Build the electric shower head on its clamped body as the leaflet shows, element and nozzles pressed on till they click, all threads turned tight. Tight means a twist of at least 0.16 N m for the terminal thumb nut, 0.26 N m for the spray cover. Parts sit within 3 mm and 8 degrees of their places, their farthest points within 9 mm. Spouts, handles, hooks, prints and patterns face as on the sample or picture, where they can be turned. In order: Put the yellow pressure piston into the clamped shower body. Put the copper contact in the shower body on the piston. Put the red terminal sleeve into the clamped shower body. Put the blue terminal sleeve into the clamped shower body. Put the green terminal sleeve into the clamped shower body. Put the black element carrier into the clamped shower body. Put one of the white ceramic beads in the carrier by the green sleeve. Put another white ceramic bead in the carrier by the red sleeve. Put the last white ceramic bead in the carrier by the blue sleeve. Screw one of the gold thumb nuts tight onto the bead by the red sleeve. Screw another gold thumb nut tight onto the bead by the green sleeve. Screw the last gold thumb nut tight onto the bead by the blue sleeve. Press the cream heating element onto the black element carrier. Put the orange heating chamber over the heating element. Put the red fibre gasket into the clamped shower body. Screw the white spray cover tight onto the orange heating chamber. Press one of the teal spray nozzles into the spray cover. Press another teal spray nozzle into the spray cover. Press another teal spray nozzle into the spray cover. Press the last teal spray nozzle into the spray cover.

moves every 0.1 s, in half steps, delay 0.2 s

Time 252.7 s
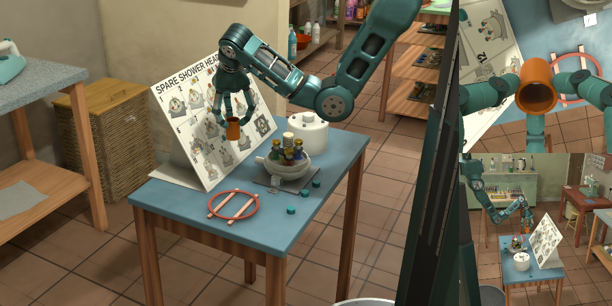C529 R504641556500600500522500403033t500475652i522513652m479512652e564615525

B460500501
B475500501
B490500500
Ri487491494m513493494
R492502499
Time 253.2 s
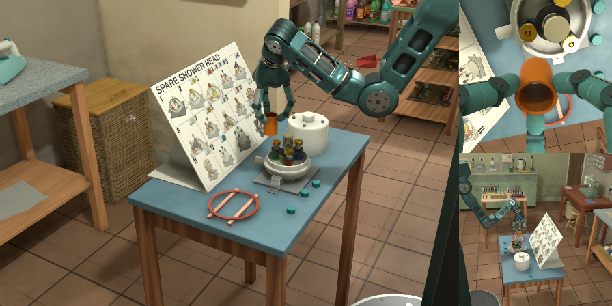C529 R523640559499600500522500403033t500475652i522513652m479512652e582615528

Ri487491494
Ri487491494
Ri488491494
hold
hold
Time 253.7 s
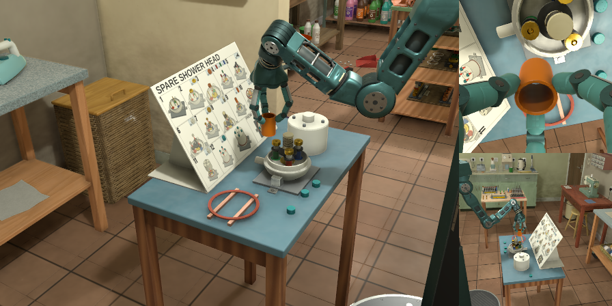C529 R522641559500600500522500403033t500475652i522513652m479512652e582615528

hold
R508498504500502500500i488491494
R524496506500506500500i488491494
R543494511500510500500i488491494
R553492513499512498500i488491494
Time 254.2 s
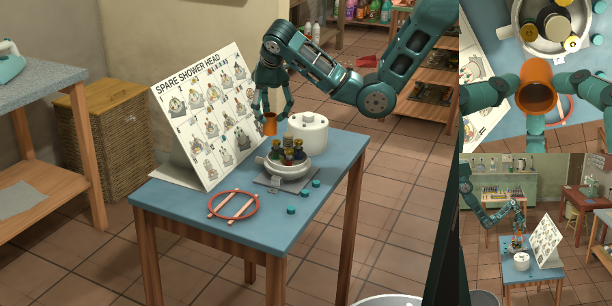C529 R523640560500600500520500402033t500475652i522513652m479512652e583616528

R548492514500512500500i488491494
R539496512502510499500i488491494
R524506506502506499500i488491494
R510516502499504498500i488491494
R503512500i488491494
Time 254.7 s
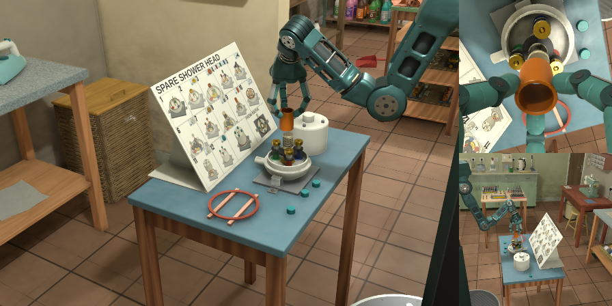C529 R535640563500600500511500401033t500475652i522513652m479512652e589618528

Ri488491494
Ri488491494
Ri488491494
R499502498i488491494
R499508498i488491494
R500516500i488491494
R500526500i488491494
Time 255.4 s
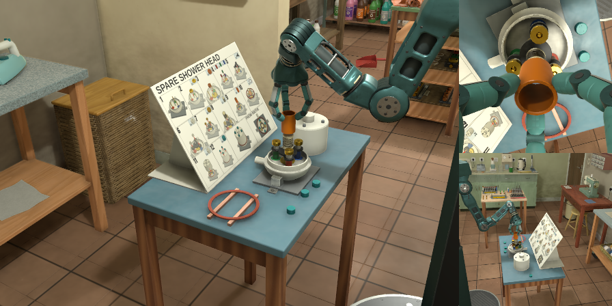C529 R535642563500600500511500401033t500475652i522513652m479512652e590618528

R500536500i488491494
R500546500i488491494
R500554500i488491494
R500546500i488491495
R500530500501500502500i488491495
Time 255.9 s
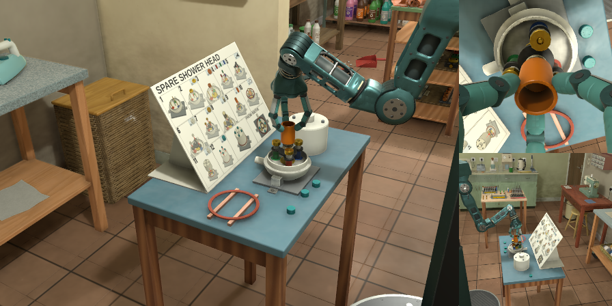C529 R535652563501600499511499401033t500475652i522513652m479512652e594620527

R502514499i488491494
Ri488491494
R500500500i488491494
Ri488491494
Rt500508497i491493496m510495496
Rt500503499i497498499m504498499
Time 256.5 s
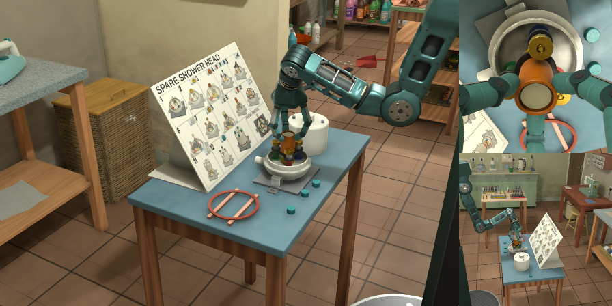C529 R535657563500600500511500401033t500475652i522513652m479512652e596620526

Rt500499500i501500500m499500500
Rt500499500
Rt500498500i501501500m499501500
Rt500498500i502501500m498501500
Rt500494500i505503500m494504500
Rt500494500i505503500
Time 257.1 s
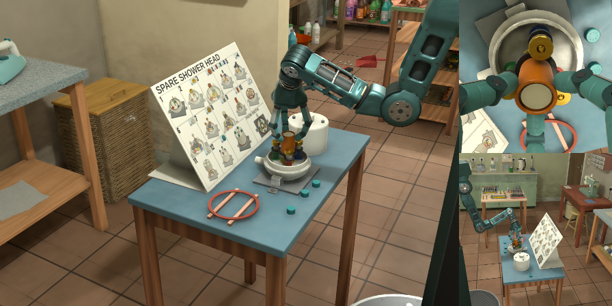C529 R535657563500600500511500401038t500473652i525514652m477513653e596620526

Ri503502500m495503500
hold
hold
hold
R500488500t500494500i505503500m496503500
R499476498t500489500i510506500m491505500
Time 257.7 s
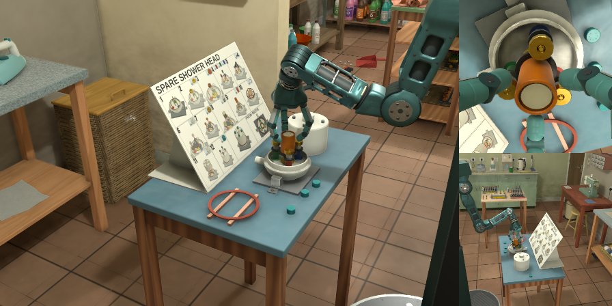C529 R535657563500600500511500401050t500467652i529517652m471517653e596620526

R493472495500498500500t500485500i514508500m487508500
R485476489502496499500t500483500i515509500m485509500
R469486476502494499500t500483500i515509500m484509500
R452498462500490500500t500483500i516509500m484509499
R439514447497488500500t500483500i516509500m484509499
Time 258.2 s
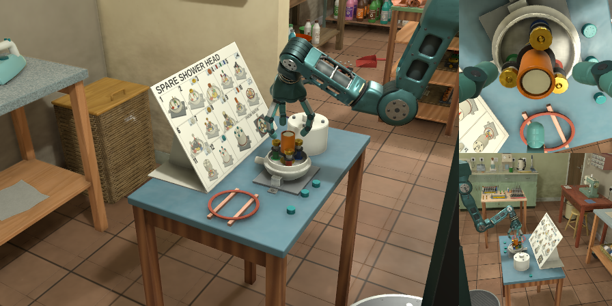C529 R533651561500600501512501401087t500447653i545526653m455526653e592619526

R433526436499486498500t500483500i516509500m484509500
R435540432500484500500t500485500i514508500m486508500
R436548431500484503500
R436550434500486503500t500495500
R437550435498486501500
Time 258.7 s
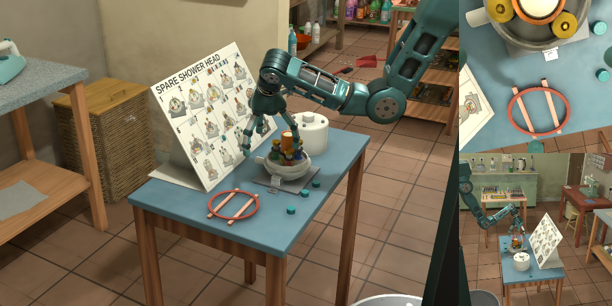C529 R516658546501600500525500403143t500420653i570540653m431540653e583616522

R439552437498486501500t500500499
R440554441498488501500t500501500
R450552450500490500500
R462548461500492500500
R482540479500494503500
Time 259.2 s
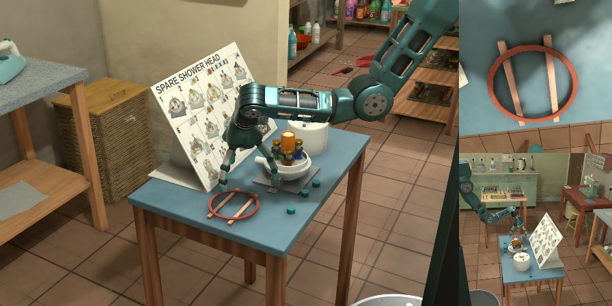C529 R500671529501600500536500407148t500418652i571541653m429541653e570610516

R494530492500496503500
R502518499
hold
R501500502
hold
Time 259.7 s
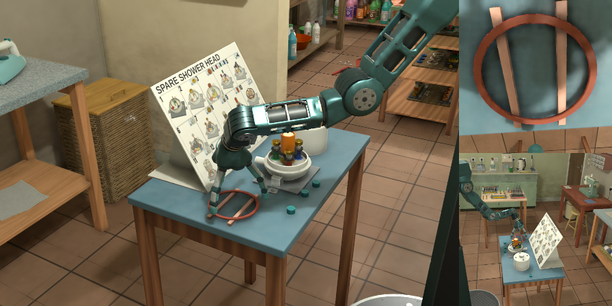C529 R496680525500600500540500408147t500418653i571541653m429541653e567607515

hold
hold
R500506500
R500516500
R500524500
R500528500
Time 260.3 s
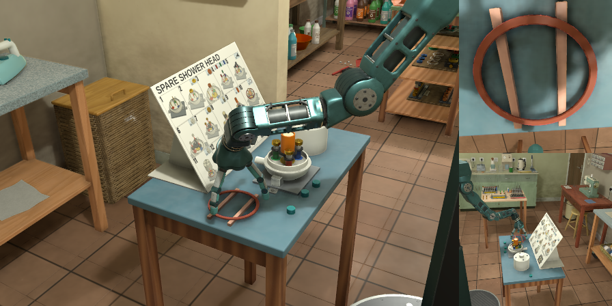C529 R496680525500600500540500408147t500418653i571541653m429541653e567607515

R498526501
R498518501
R500508500
hold
hold
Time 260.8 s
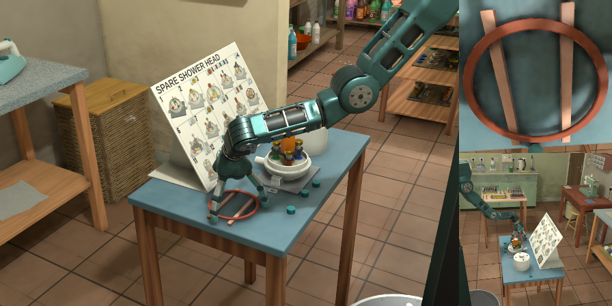C529 R496686525500600500540500408147t500418653i571541653m429541653e565606515

Rt500505500i496498500m504498500
hold
Rm504498500
Rt500502500i497498500m504498500
Rt500502500m504498500
Rt500502500i497498500m503498500
Rt500503500i497498500m503498500
Rt500503500m500500499
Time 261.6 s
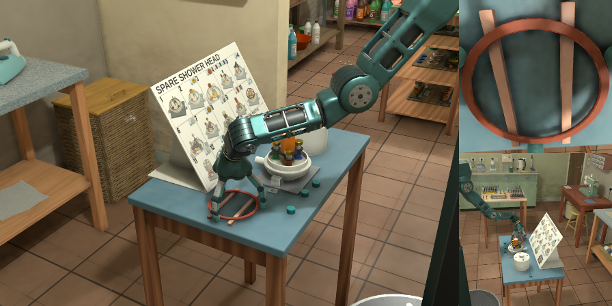C529 R496687525500600500540500408132t500425653i565537653m437537653e565605515

Rt500499500i501500500m501500500
hold
hold
Rt500502500i498499500m502499500
Rt500502500
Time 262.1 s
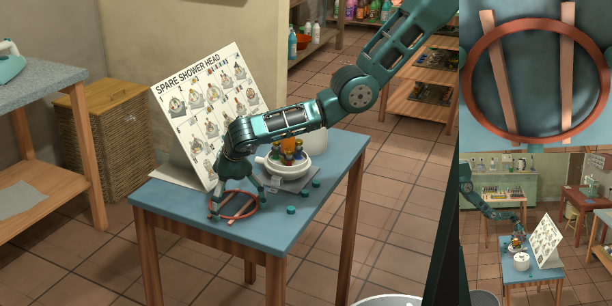C529 R496687525500600500540500408132t500425653i565538653m437536652e565605515

hold
hold
R500488500
R503472503
R514456514
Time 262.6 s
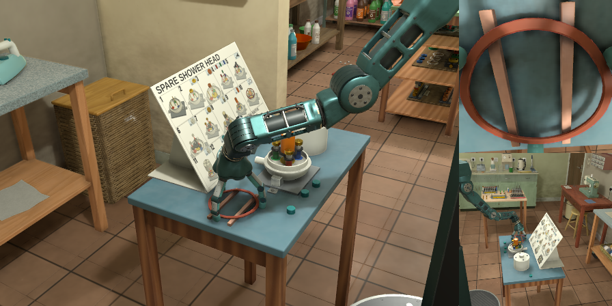C529 R496686525500600500540500408130t500426653i564537653m438536652e565606515

R529444528
R545434544
R554428554499498498500
R553422557499496498500
R550418557502496499500
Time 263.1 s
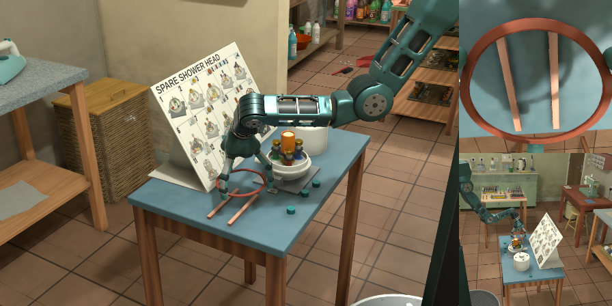C529 R504670533500600500540500409130t500426653i564537653m438536652e578614519

R553420557502496499500
R559430558
R567448564
R574464569
R574484566499502498500
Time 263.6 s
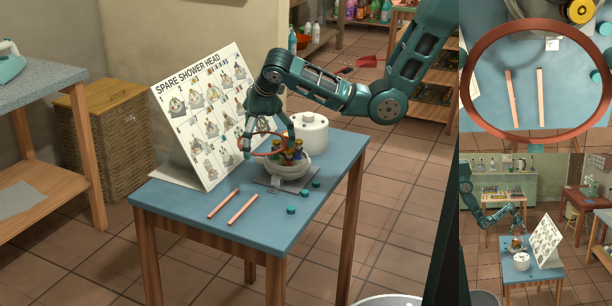C529 R520651549500600500543500410130t500426653i564537653m438536652e588618524

R566498557500504500500
R549510540500504500500
R529522522502504499500m501499501
R512540511
R503556503m502499501
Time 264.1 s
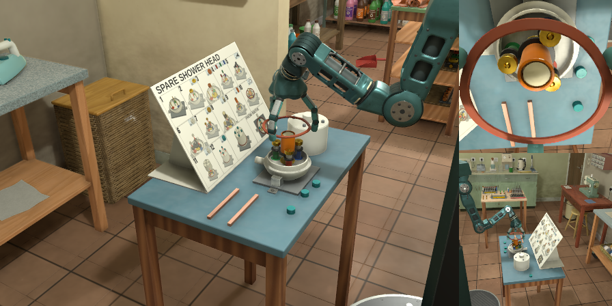C529 R535651562500600500540500409130t500426653i564537653m438536652e599621526

R500568500
R500572500
R500558500m501499500
R500538500
R499518498
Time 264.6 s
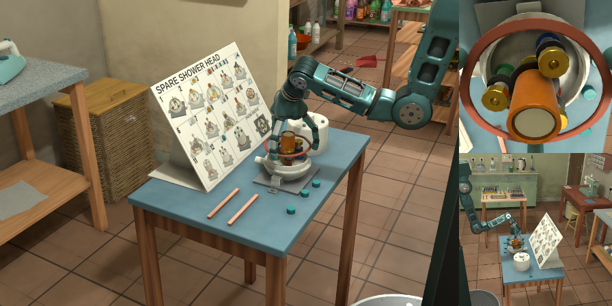C529 R535667562500600500540500408129t500426653i564537653m438536653e603622524

hold
R500500500
hold
R500500500
R500508500
R500516500
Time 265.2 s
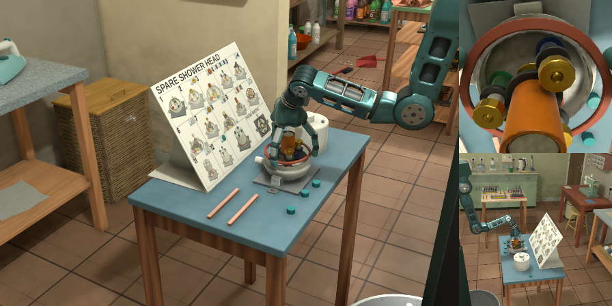C529 R535670562500600500540500408129t500426653i564537653m438536653e604622524

R500518500
R500518500
R500518500
R502516499
hold
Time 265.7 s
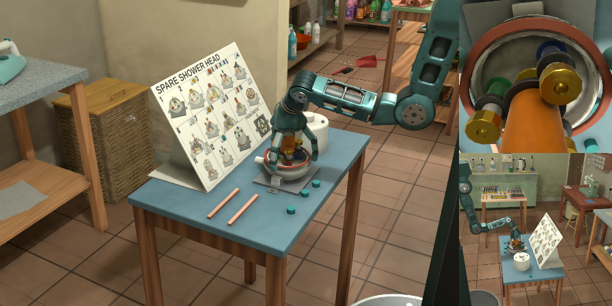C529 R535675562500600500540500408129t500426653i564537653m438536653e604622524

R500502500
hold
hold
Rm500499500
Rt500501500
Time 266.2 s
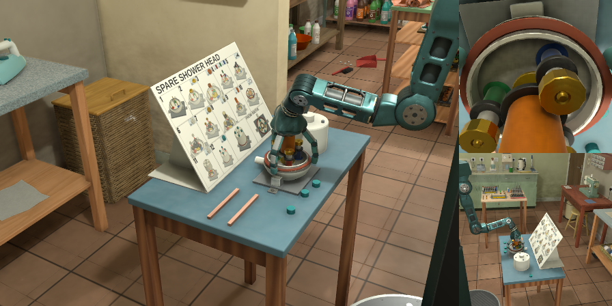C529 R535676562500600500540500408129t500425652i564537653m438536653e604622524

Rt500499500i501500500m499500500
Rt500498500i501501500m499501500
Rt500497500i502501500m498501500
Rt500497500i503501500m498501500
Rt500495500i505503500m494503500
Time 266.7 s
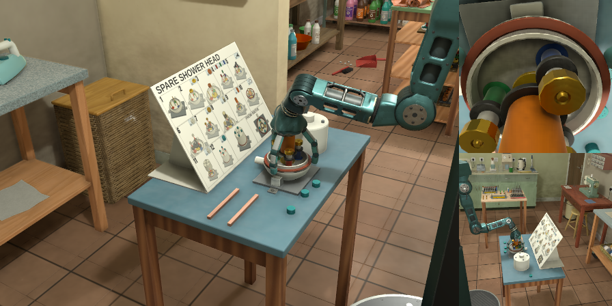C529 R535676562500600500540500408133t500423652i565538653m437537653e604622524

Ri505503500m493504500
hold
hold
hold
hold
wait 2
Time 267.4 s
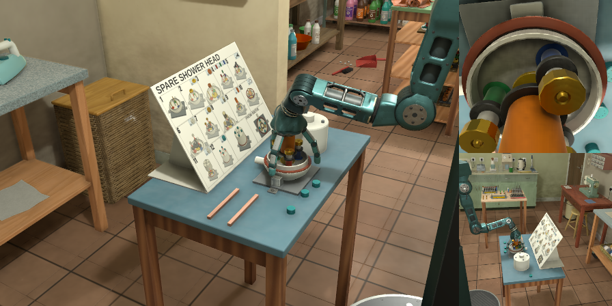C529 R535676562500600500540500408147t500418652i571541653m429541653e604622524

R500488500
R500474500
R500456500
R500442500
R500440500
R500448503
